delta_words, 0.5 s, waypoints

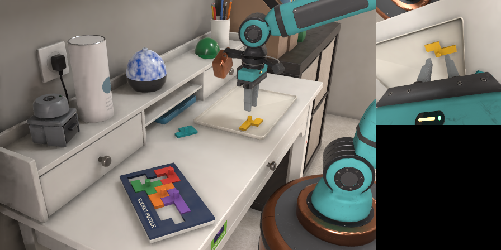R 181 491 1073, 0 100 -1, -53 -1 -85, 32. Camera 558, -1 46 89, 100 1 0

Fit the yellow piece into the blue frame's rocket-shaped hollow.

R left 1 down 38 near 1 tipaway 1 ccw 1
